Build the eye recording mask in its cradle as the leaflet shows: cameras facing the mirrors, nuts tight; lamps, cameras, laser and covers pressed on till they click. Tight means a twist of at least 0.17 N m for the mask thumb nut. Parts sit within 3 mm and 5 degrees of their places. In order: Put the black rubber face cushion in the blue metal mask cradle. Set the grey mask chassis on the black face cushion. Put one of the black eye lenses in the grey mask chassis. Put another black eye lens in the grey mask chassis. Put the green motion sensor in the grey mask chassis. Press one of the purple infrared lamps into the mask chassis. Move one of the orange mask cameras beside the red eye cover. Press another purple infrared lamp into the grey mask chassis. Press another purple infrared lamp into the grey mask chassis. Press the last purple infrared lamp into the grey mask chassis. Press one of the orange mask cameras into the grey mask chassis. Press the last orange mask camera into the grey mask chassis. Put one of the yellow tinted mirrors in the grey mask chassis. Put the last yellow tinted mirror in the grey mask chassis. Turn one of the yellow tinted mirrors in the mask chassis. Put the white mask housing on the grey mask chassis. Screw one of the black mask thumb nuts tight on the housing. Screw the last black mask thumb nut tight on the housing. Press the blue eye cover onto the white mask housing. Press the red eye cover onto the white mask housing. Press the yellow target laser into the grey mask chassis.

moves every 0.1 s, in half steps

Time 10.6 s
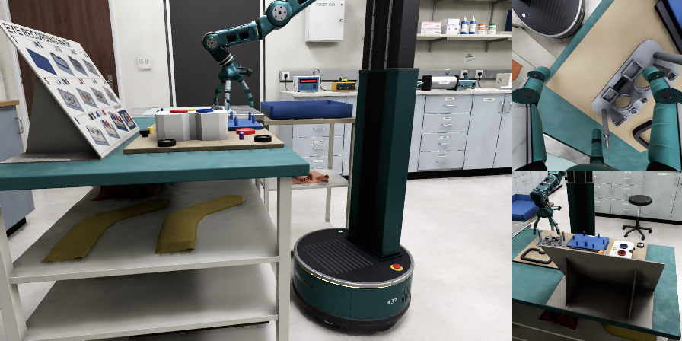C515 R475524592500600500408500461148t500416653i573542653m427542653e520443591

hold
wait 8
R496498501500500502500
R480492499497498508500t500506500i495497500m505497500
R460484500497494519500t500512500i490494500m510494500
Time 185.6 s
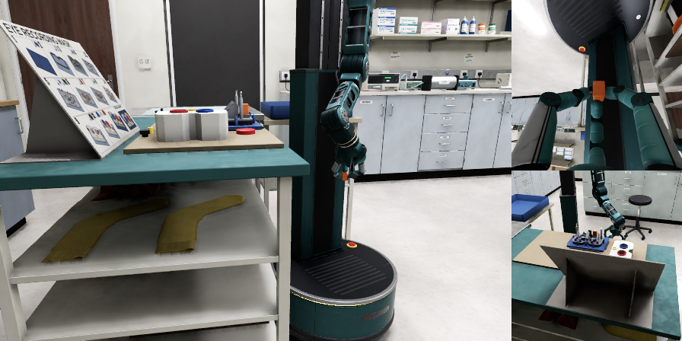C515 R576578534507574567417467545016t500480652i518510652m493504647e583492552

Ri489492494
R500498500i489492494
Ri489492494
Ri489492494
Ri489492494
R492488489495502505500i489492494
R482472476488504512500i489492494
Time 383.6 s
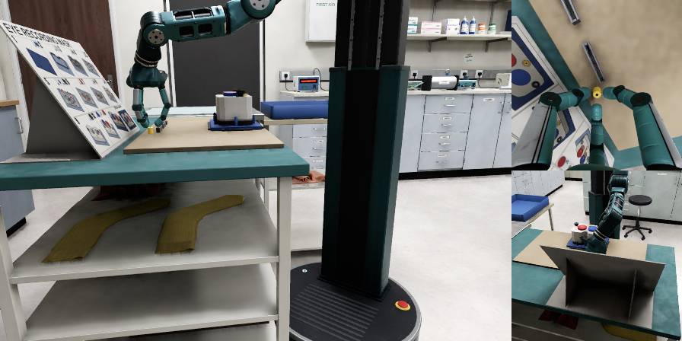C515 R426529487500600500570500428024t500479652i518510652m483510652e500452489

R502518500
R500506500
hold
Rt500503500i498499500m502499500
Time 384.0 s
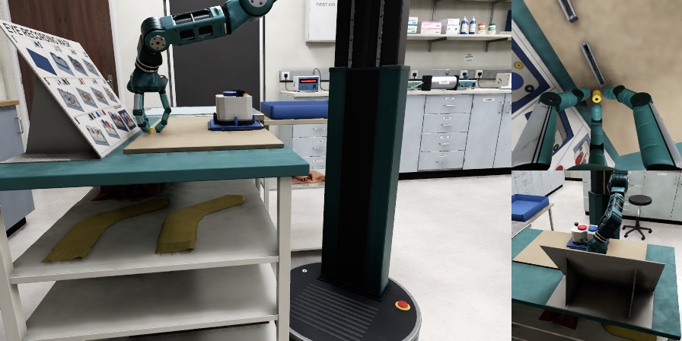C515 R426531487500600500570500428024t500479652i518510652m483510652e499451489

Rt500505500i496498500m504498500
Rt500505500
Rt500505500i496498500m504498500
Rt500505500i496498500m504498500
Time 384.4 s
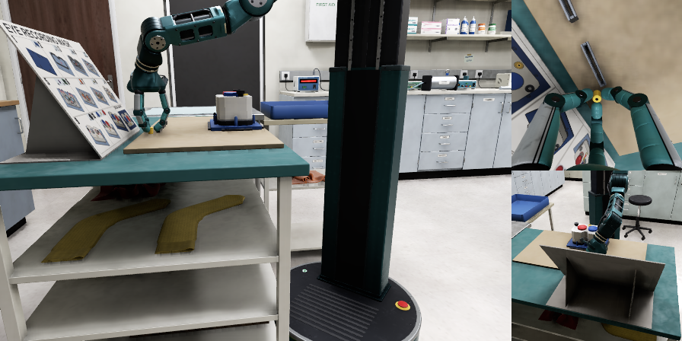C515 R426531487500600500570500428015t500485652i514508652m486508652e499451489

Rt500504500i496498500m504498500
Rt500502499i497498499m503499499
Rt500508496i490494494m510494494
Rt500513492i483490489m517490489
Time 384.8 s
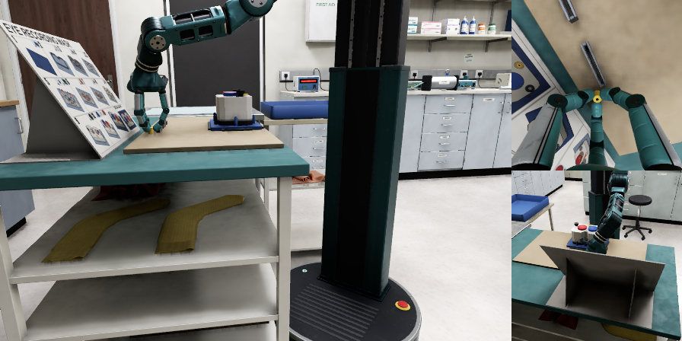C515 R426531487500600500570500428010t500487652i512507653m488507652e499451489

Rt500515491i481489487m518489487
hold
hold
Rm517490489
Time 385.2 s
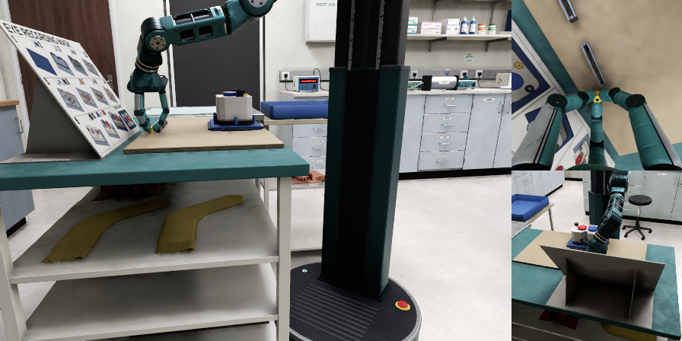C515 R426531487500600500570500428008t500488651i511507652m490506651e499451489

hold
hold
R500476500
R500448500
R500416500
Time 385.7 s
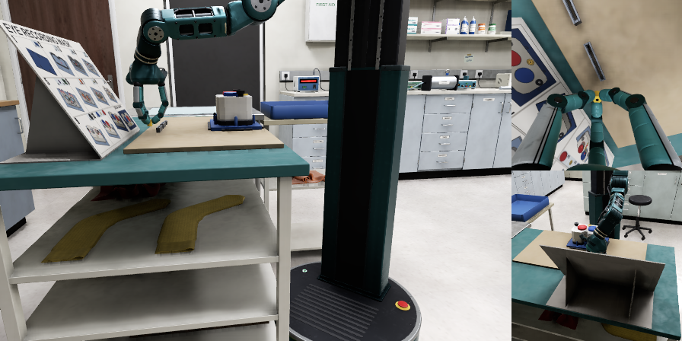C515 R426524487500600500570500428008t500488651i511507652m490506651e501454489

R504396501
R513390508
R529400520
R558432538502500498500
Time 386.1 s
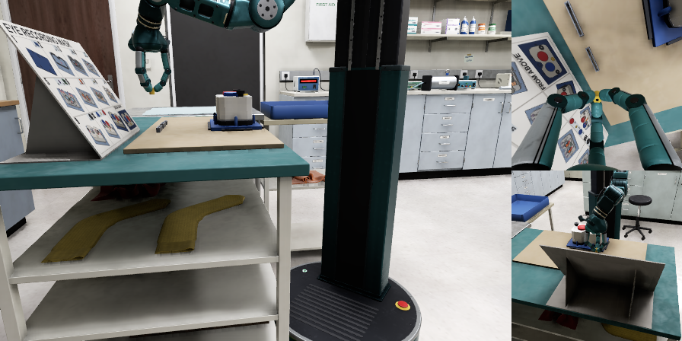C515 R430502489499600500570501428008t500488651i511507652m490506651e505458491

R587466556
R607490567
R613496570
R614500572502502498500
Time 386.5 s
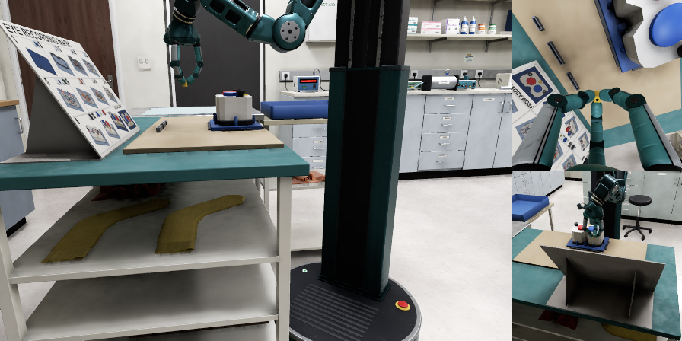C515 R452499503499600500570501428008t500488651i511507652m490506651e520471497

R612502573
R612504573
R612504573
R612506573501500496500
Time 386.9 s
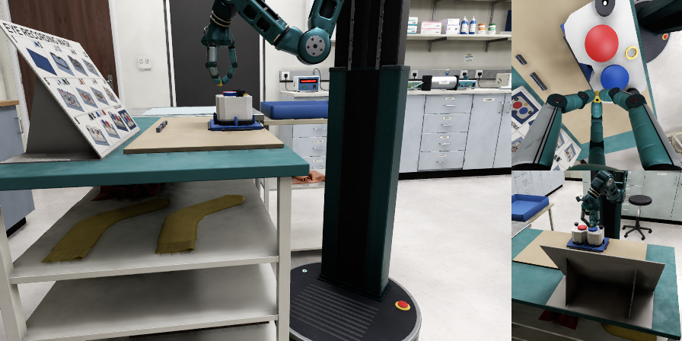C515 R475500518499600501569501428008t500488651i511507652m490506651e540479504

R604508566
R582516551
R553522533
R525518517
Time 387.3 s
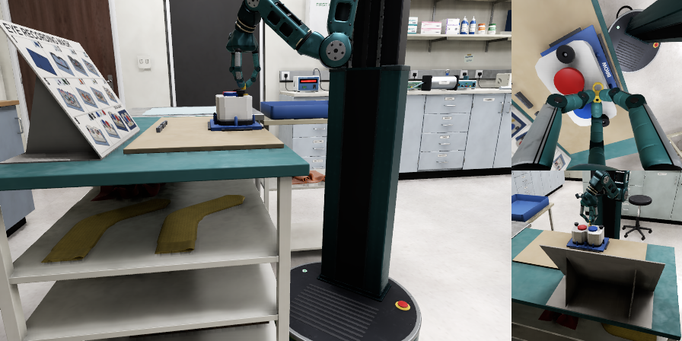C515 R490503527501600501569500428008t500488651i511507652m490506651e555482505

hold
hold
R500500500
hold
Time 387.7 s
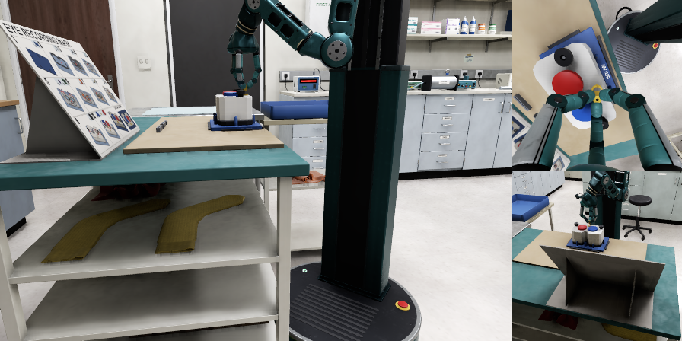C515 R490504527501600501569500428008t500488651i511507652m490506651e557482505

R500508500
R498516500
R498518500
R498514500i482488487m516490489
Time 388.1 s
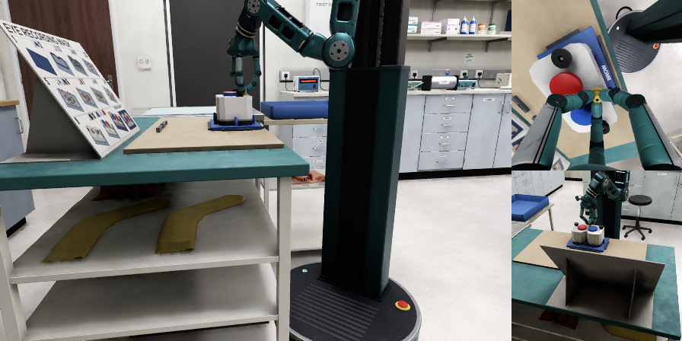C515 R490506527501600501569500428008t500488651i511507652m490506651e558482505

R500510500
hold
hold
R500508500
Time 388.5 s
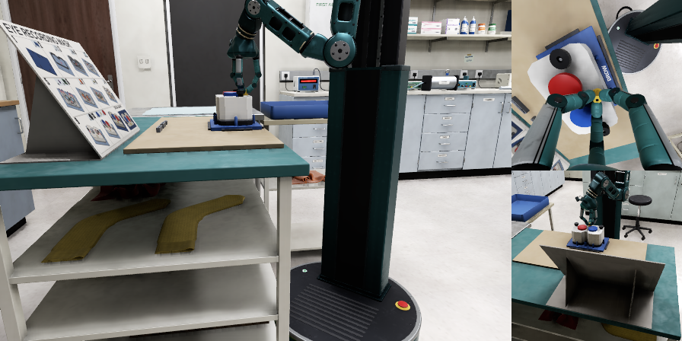C515 R490507527501600501569500428008t500488651i511507651m490506651e558482505

R500516500
R500522500t500513493i482488488
R500526500
hold
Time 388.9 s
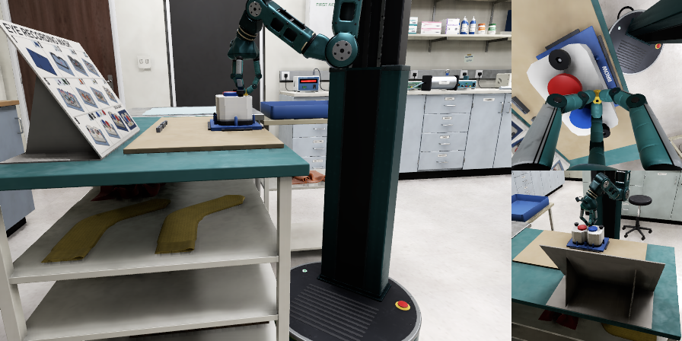C515 R490508528500600502569502428008t500489651i511506650m490506650e559482505

hold
R500514498
R500504498
R500500500
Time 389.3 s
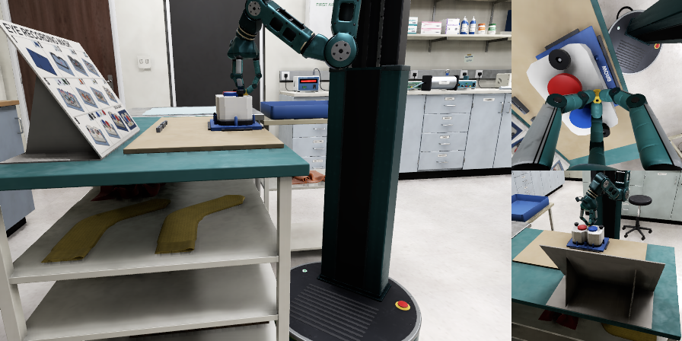C515 R490508527501600502569501428008t500488651i511507651m490506650e559482505

R500498500
R500498500
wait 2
Rt500507497i490494495m509495495
Rt500499500i499500500m501500500
Ri501500500m499500500
Rt500498500i501501500m499501500
Ri502501499m498501499
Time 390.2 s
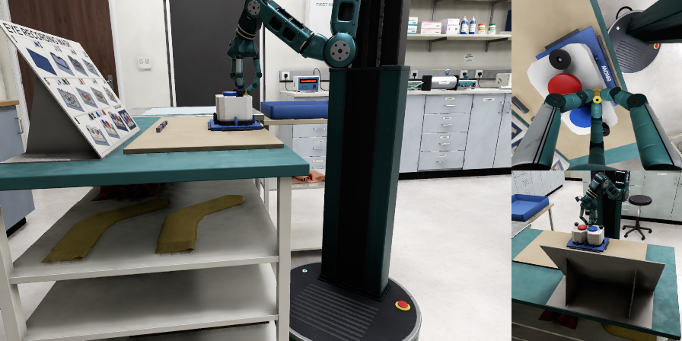C515 R490507527501600501569500428013t500486652i514508652m487507651e559482505

Rt500498499
hold
Rt500498500
Rt500498501i501501501m499501501
Rt500497501m498501501
Ri502501501m498501502
Rt500498501m498501502
Rm498501501
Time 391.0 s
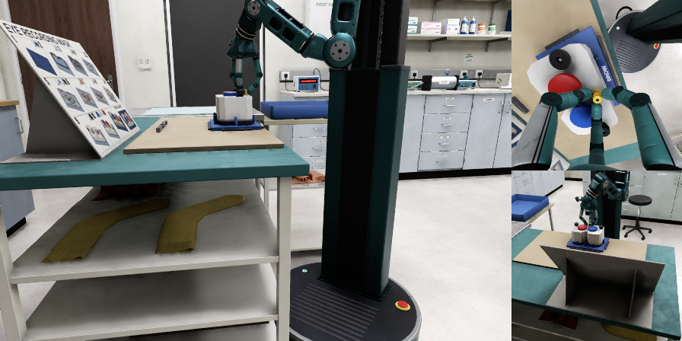C515 R490507528501600501569500428021t500481652i516509652m484509652e559482505

R500488500
R500468500502500500500
R500448500502500502500t500494500i505503500m495503500
R500434498503500504500t500489500i510506500m490506500
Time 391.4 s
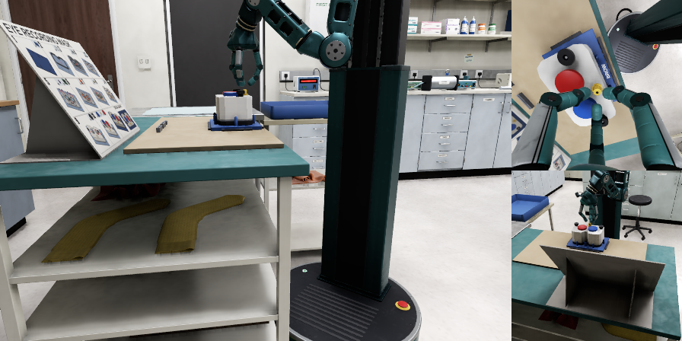C515 R490500527500600502569502428026t500478653i518510652m482511652e556482505

R500426500503500504500t500484500i514508500m486508500
R500424500503500504500t500484500i515509501m485509500
R500432500503500504500
R500444500t500494500
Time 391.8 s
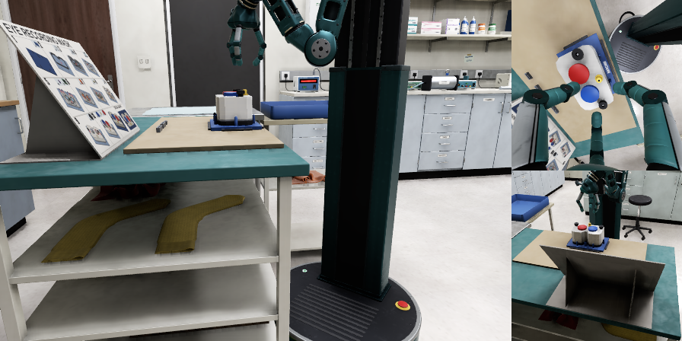C515 R490485528497600505569506428061t500461653i533519653m466519652e546480506

R500464500502500500500
R500484500
hold
hold
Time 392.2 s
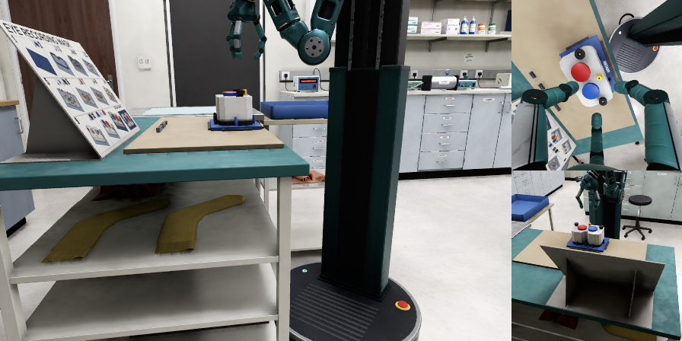C515 R490481528497600505569506428064t500460653i535520653m465520652e541479507

hold
hold
hold
hold
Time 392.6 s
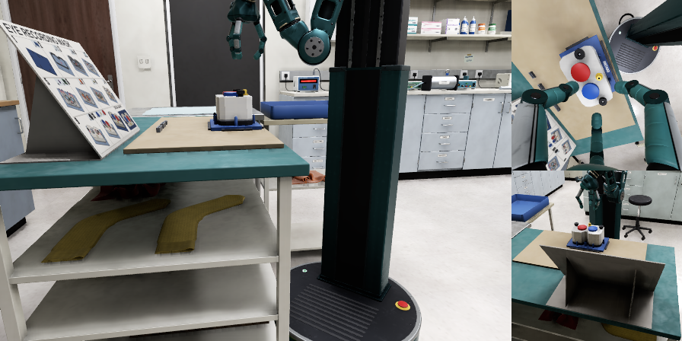C515 R490481528497600505569506428064t500460653i535520653m465520652e541479507

hold
hold
hold
hold
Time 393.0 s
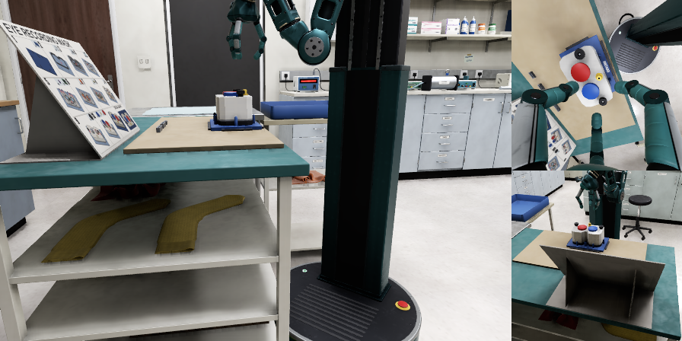C515 R490481528497600505569506428064t500460653i535520653m465520652e541479507

done
